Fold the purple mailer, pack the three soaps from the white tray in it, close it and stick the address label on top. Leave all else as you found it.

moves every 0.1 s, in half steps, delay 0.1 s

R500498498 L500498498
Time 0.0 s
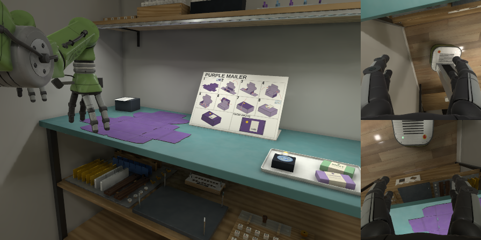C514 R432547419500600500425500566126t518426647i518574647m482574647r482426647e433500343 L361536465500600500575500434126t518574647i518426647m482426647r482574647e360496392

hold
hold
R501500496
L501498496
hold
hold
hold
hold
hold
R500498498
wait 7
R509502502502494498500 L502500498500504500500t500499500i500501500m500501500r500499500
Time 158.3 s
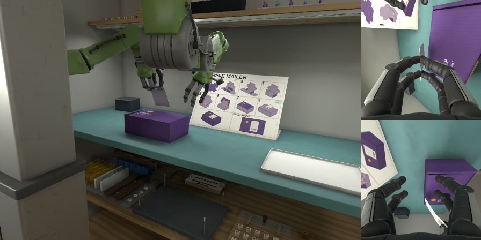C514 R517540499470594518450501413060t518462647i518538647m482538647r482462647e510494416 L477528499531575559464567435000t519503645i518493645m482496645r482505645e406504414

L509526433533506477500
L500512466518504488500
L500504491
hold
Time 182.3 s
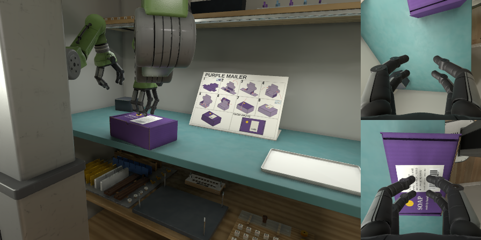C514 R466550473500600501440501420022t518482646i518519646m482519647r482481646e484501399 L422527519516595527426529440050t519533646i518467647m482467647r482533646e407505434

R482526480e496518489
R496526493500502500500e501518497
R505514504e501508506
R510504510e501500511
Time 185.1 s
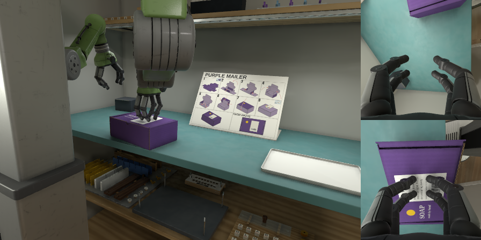C514 R472554473500600500437500422019t518484646i518519646m482519647r482483646e485504397 L422527519516595527426529440050t519533646i518467647m482467647r482533646e407505435

R522484520t500495502r500496502
R510466501r500495502
R503468473t500499500r500499501
R503486443t500501499r500501499
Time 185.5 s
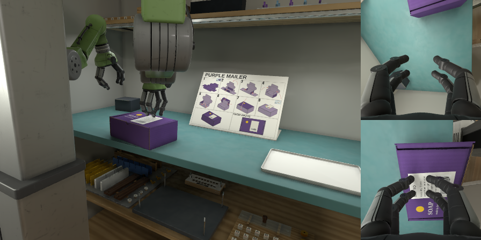C514 R476550477500600500437500422023t518479647i518519646m482519647r482479647e486502402 L423528519516595526426529440050t519533646i518467647m482467647r482533646e407505435

R505494431
R506498433
R505512443
R505524456
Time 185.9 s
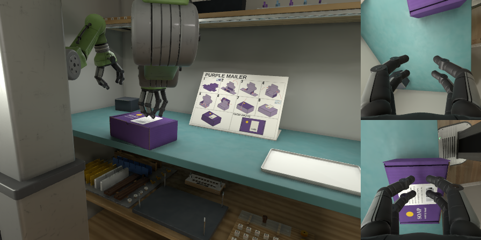C514 R477549463500600501437500422022t518481646i518519646m482519647r482481646e488503390 L422527518516595527426529440050t519533646i518467647m482467647r482533646e407505435

R503528476
R502526492
R505514504500498500500
R511504512500496500500
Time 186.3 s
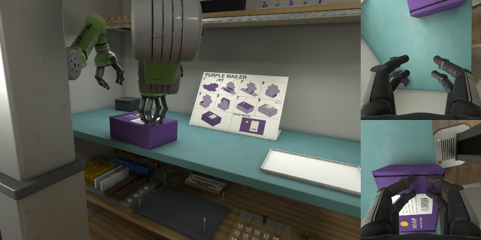C514 R477555459500600500438500422021t519482646i518519646m482519647r482482646e488506384 L423527519516595527426529440050t519533646i518467647m482467647r482533646e407505435

R519504522500492500500
R525504529500490500500t500498501r500498501
R529504532500488500500
R532504533500488500500t500497502r500498502
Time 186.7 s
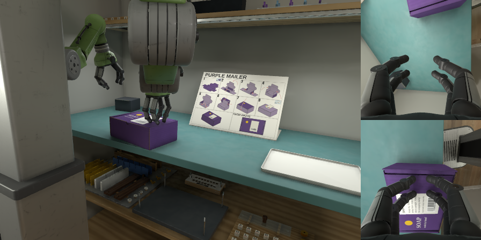C514 R481554464500600500443500418020t519483646i518519646m482519647r482482646e489506388 L422527519516595527426529440050t519533646i518467647m482467647r482533646e407505435

R528506530500490500500t500496502r500497502
R522502524500492500500
R513484511t500494502r500495502
R506466503t500493502r500494502
